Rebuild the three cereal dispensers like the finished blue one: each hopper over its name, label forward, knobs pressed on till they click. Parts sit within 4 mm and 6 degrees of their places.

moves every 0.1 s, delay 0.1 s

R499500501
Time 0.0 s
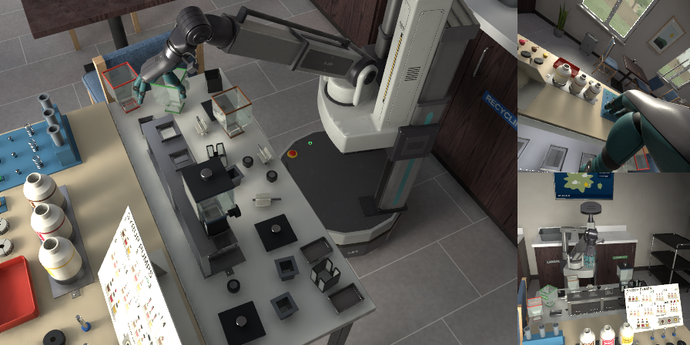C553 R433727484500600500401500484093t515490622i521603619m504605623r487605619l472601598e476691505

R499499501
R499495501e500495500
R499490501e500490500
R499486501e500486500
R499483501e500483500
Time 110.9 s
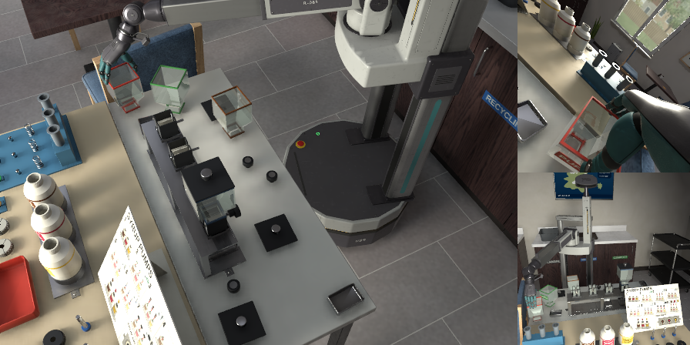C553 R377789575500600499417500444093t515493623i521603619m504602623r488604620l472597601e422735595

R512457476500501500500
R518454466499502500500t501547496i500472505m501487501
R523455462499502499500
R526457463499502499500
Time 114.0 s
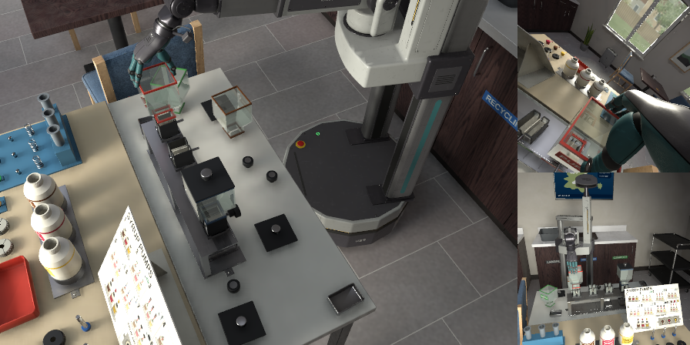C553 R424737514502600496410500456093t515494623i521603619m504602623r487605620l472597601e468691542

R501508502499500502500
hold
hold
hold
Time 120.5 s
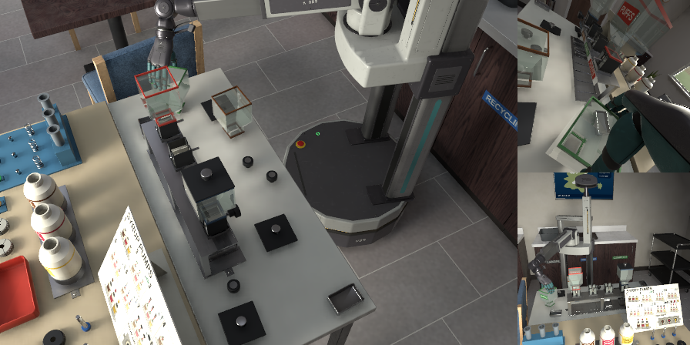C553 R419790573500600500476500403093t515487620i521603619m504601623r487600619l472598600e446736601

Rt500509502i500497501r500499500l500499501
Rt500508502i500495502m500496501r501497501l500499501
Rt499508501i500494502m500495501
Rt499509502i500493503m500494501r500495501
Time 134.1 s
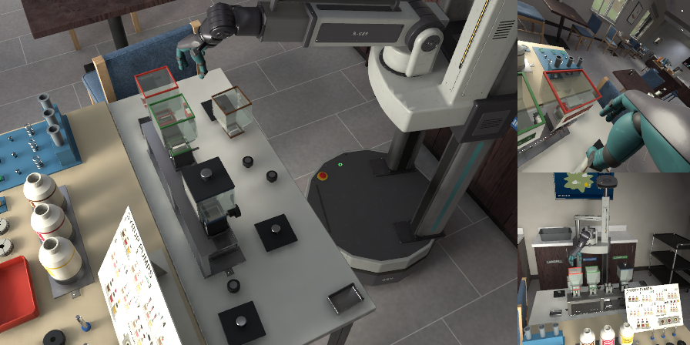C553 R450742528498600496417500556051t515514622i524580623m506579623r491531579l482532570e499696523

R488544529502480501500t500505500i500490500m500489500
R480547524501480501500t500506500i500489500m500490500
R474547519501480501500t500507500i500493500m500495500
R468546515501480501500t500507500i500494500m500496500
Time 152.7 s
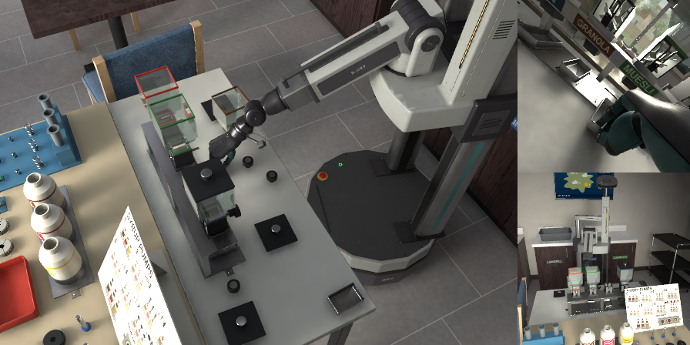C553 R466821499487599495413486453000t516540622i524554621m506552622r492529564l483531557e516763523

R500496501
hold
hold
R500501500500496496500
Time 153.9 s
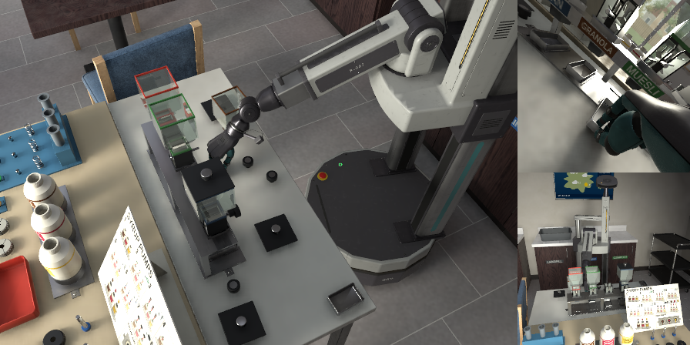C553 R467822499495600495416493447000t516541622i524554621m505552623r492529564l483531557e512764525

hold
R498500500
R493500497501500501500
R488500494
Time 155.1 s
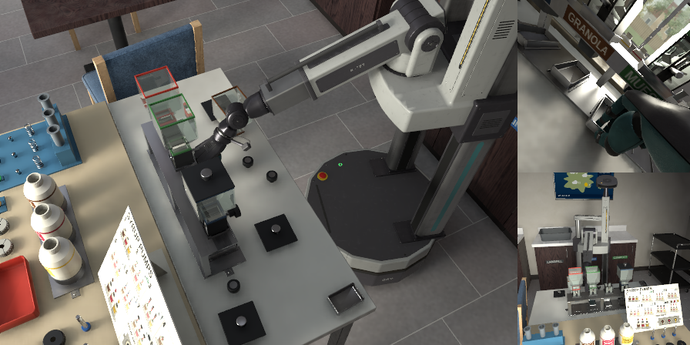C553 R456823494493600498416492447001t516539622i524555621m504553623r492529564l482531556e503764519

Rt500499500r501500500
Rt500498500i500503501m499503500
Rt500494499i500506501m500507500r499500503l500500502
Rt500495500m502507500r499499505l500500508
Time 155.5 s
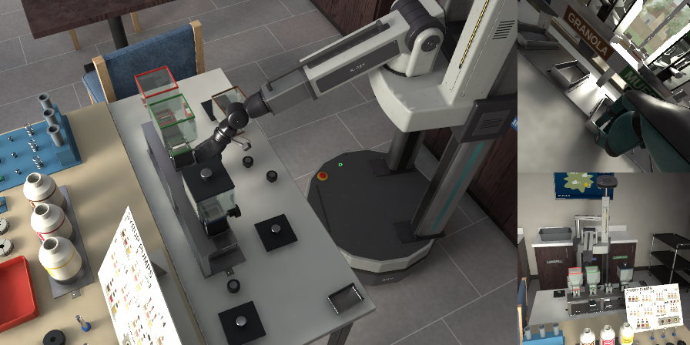C553 R456822494492600498416492447005t516537622i524558622m503556623r493529565l483531556e503764519

Rt500497500r499501509l500499508
R499500500500500501500m502502500l499501506
R498500500497500505500l500500503
R498499500493500509500r500501503l500501502
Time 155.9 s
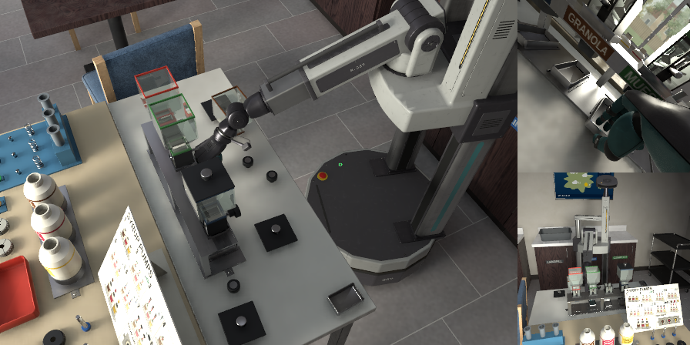C553 R456822494492600498416492447014t516533622i524562623m505562623r492529573l483531564e503764519

R498499500491500511500m501500500r499502504l500501506
R497499499491500513500
R496500499491500513500l500501502
R496501499491500513500l500501501
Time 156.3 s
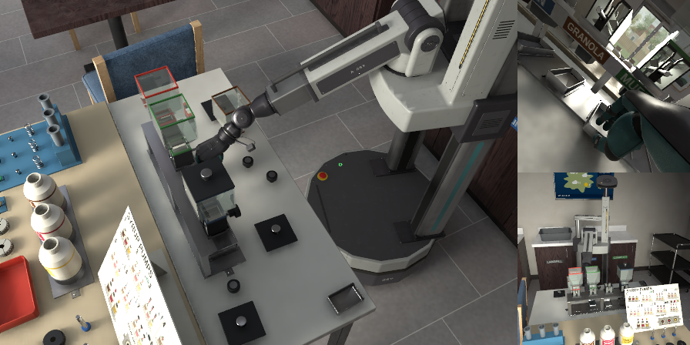C553 R455822493477596486419473449014t516533622i524562623m506562623r491531578l482532569e508770523

R494501499491501512500
R492500498492501512500
R490501497494500510500l500500501
R489501496496500506500
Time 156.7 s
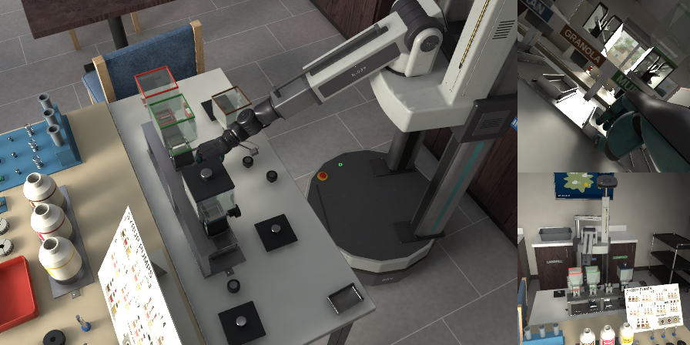C553 R452822492460588475425453454014t516533622i524562623m506562623r491532579l482533570e511778525

R492500497
R497500499499500501500
hold
hold
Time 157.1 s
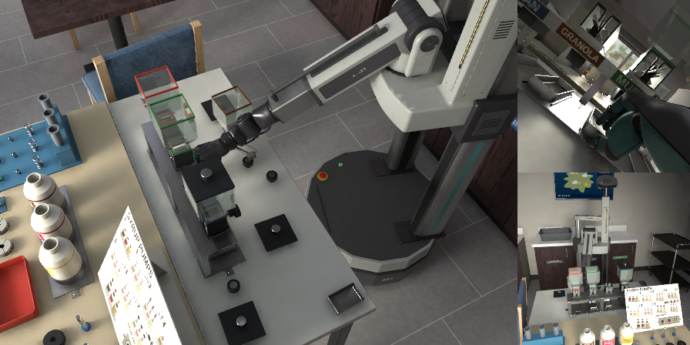C553 R449822490455585472428447456014t516533622i524562623m506562623r491532579l482532570e510781525

R511492506
R522483511t499499500i500502500m500502500
R528469511498499501500t499495500i500506500m500506500
R528456507497496501500t500492500i500509500m500509500
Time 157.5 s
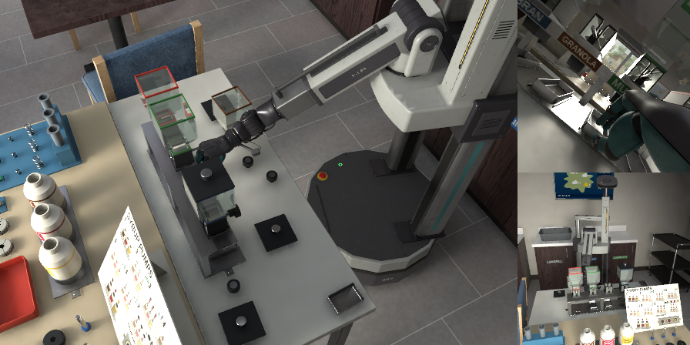C553 R455817493455585472428447456016t515532622i524563623m506563623r491532579l482532570e518774528

R522448504494491497500t500490500i500510500m500510500
R515447502493486492500t500491500i500508500m500508500
R510449501496484487500
R507451500501486484500
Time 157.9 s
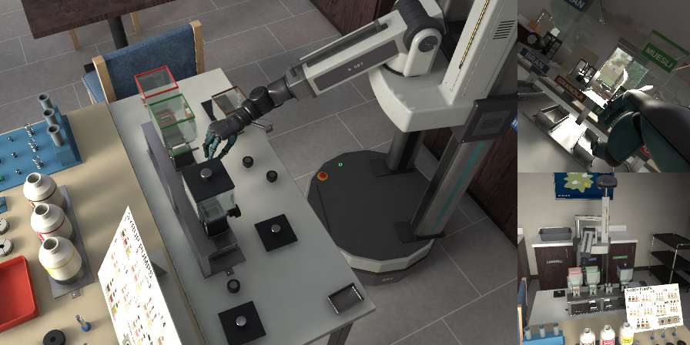C553 R465795494465584459431447450038t515521622i524574623m506574623r491532579l482532570e520754535

R505453500506491482500
R504454500510495482500
R503454499513499484500
R502454499515504486500
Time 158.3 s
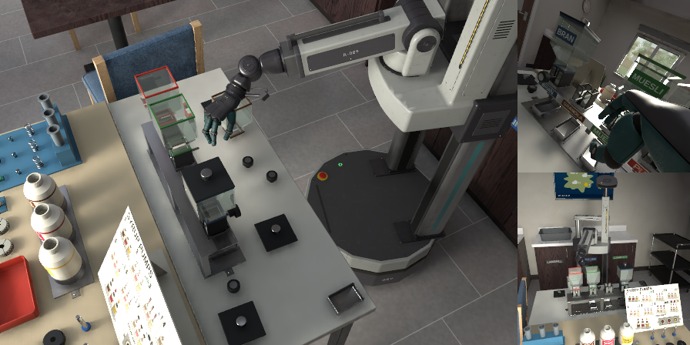C553 R469775494492594466428471437041t515519622i524575623m506576623r491532579l482532570e513729534

R503453500516509489500
R503452500516512491500
R504449499515515495500
R504447499513516498500
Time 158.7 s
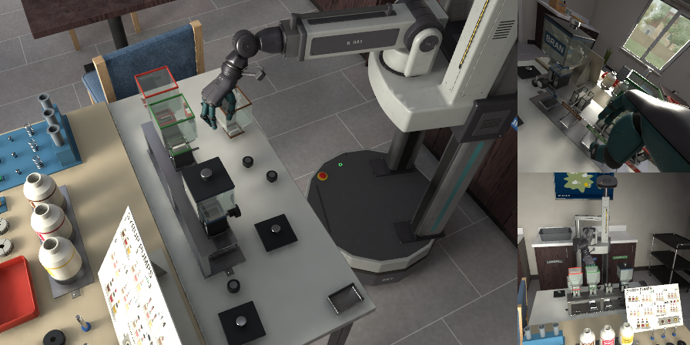C553 R471757494503599486418495443041t515519622i524575623m506576623r491532579l482532570e513711526

R505450498509514501500
R504457498505511503500
R502474499503506502500
hold
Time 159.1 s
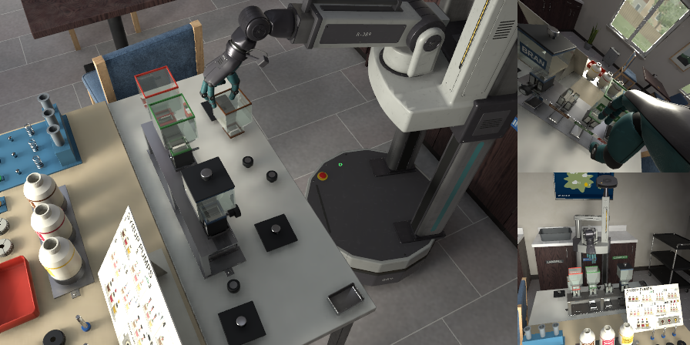C553 R473735494501600499408500462041t515519622i524575623m506576623r491532579l482532570e519690516

R498500500500500500500
hold
B500501500
B498505500
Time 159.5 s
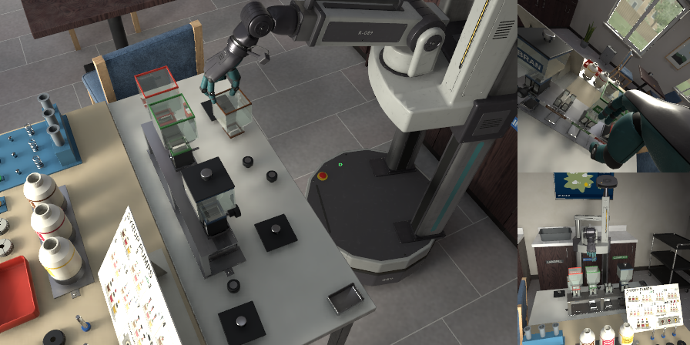C553 R473734494501600500407501462041t515519622i524575623m506576623r491532579l482532570e519690516

B494512500
B489520500
B485528499
B482535499
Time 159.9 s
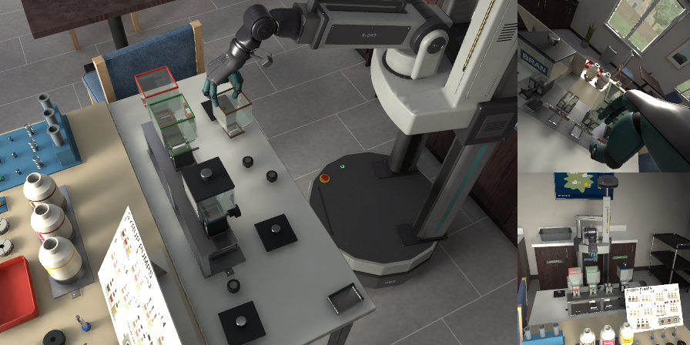C553 R477734488501600500407501462041t515519622i524575623m506576623r491532579l482532570e525690509

B479540499
B477544499
B476545500
B477545500
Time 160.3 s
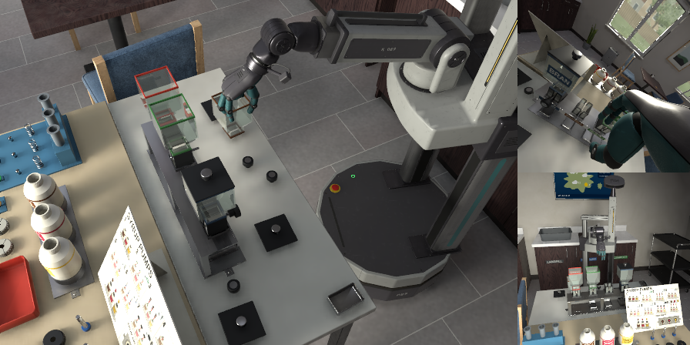C553 R489734473501600500407501462041t515519622i524575623m506576623r491532579l482532570e537690493

B478543499
R498500501 B480539499
B482533499
B486527500
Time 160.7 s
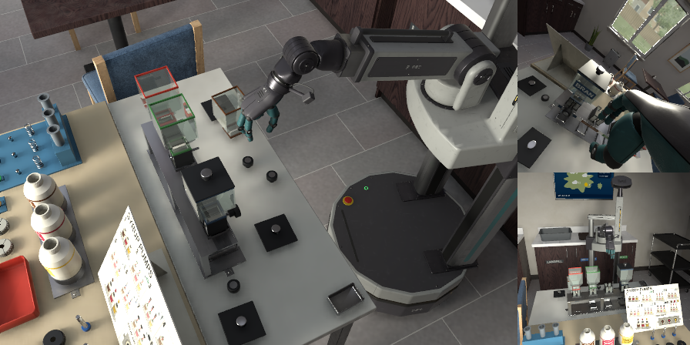C553 R500734458501600500407501463041t515519622i524575623m506576623r491532579l482532570e546690481

B490519500
B495510500
hold
hold
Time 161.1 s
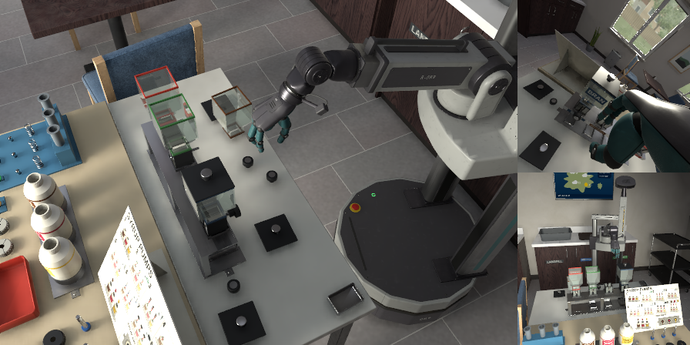C553 R505734451501600500407501463041t515519622i524575623m506576623r491532579l482532570e551690473

hold
hold
R500515498
R499532496
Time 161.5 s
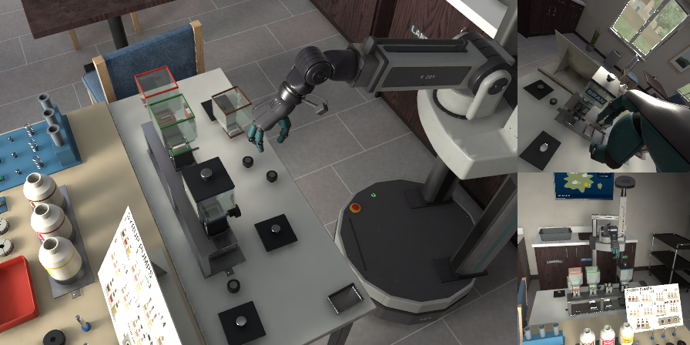C553 R505734451501600500407501463041t515519622i524575623m506576623r491532579l482532570e551690473

R499546493
R499554490
R500560489
R501561490
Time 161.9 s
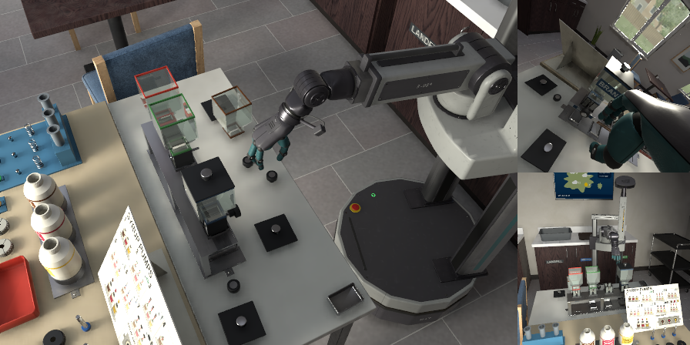C553 R505756447501600500407501463041t515519622i524575623m506576623r491532579l482532570e552710470

R503561491
R505561492
R506561492
R507561493
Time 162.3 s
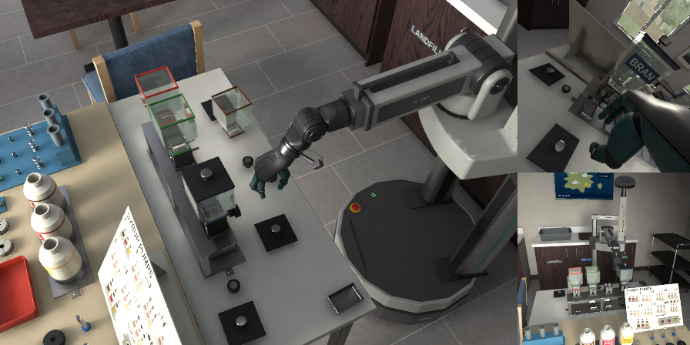C553 R507782443501600500407501463041t515519622i524575623m506576623r491532579l482532570e553731466

R507560493
R506556494
R503546495
R501535497
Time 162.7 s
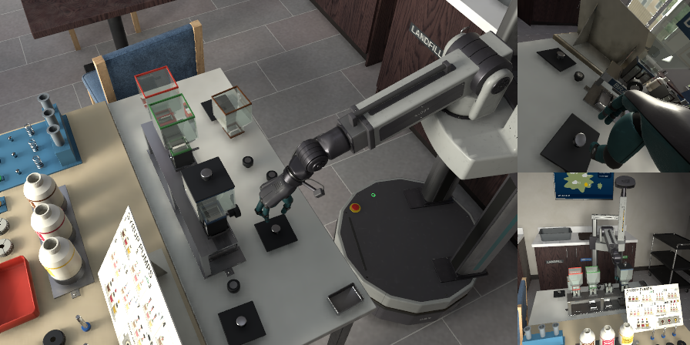C553 R510807440501600500407501463041t515519622i524575623m506576623r491532579l482532570e555750464

R500519499
hold
hold
hold
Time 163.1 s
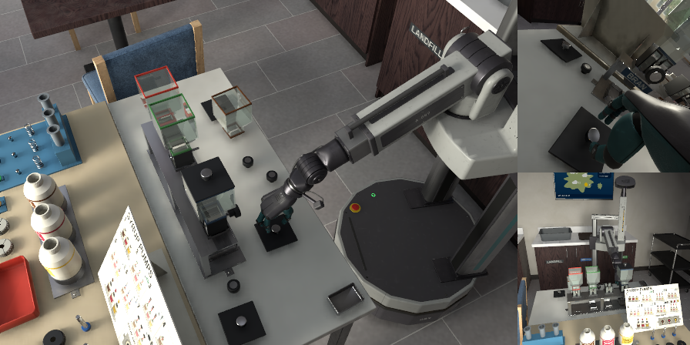C553 R510814439501600500407501463041t515519622i524575623m506576623r491532579l482532570e555754463

hold
hold
R500507501500499500500
R501514502t500503500i500497500m500498500
R501516502t500504500m500499500
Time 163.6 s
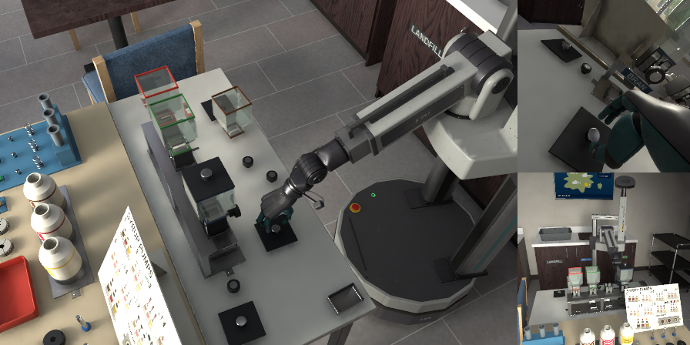C553 R511816439501600500408500462041t515519622i524575623m506576623r491532579l482532570e555757463

R500514501t501515497i499492499m500493499r500499497l501500499
R499508501t500501500i500499500m500498500r500500499l500500501
Ri500501500l500500501
hold
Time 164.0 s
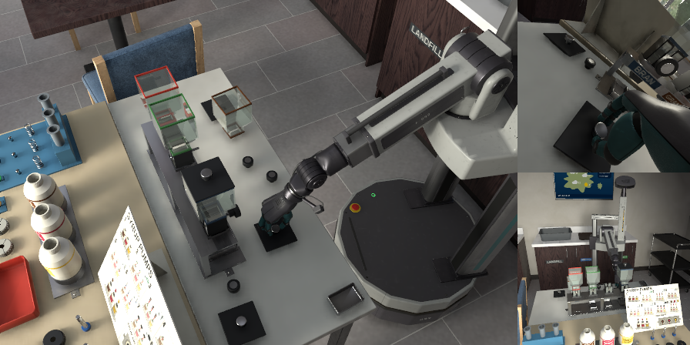C553 R511821440501600500408501462029t515527621i524570623m506571622r491532578l482532570e555760463

Rt500500501i500498500m500499500
Rt500505500i500495500m500496500
Ri500495500m500496500
Rt500505500i500495500m500496500
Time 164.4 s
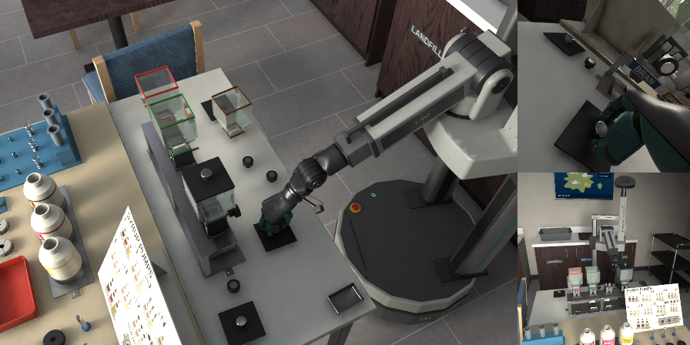C553 R511820440501600500408501462027t515526622i524568623m506569623r491532578l482532570e555760463

Rt500504500i500495500m500496500
Rt500504500i500499500m500496500
Rt501508497i499494499m500497499r500499499l501500500
Rt503524490i498486496m499490495r501499496l501500497
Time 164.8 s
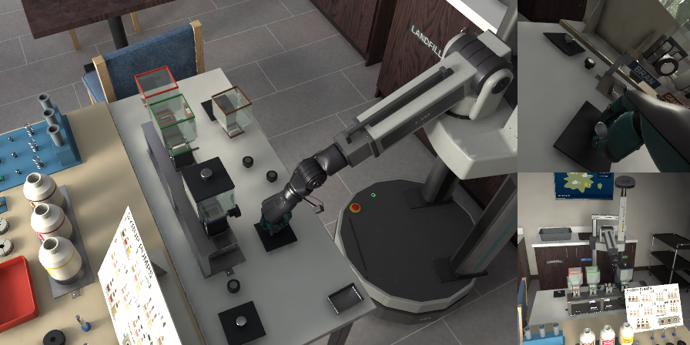C553 R511820440501600500408501462020t515530622i524565623m506565622r491531577l482532569e555760463

Rt503526489i498484496m499488495l502499496
Rt503521492i498488497m500491497r500499496l502499496
Rr500499496l502500496
Rt503519492m500492497r500499496l501499496
Rt502518493r500499496l501499496
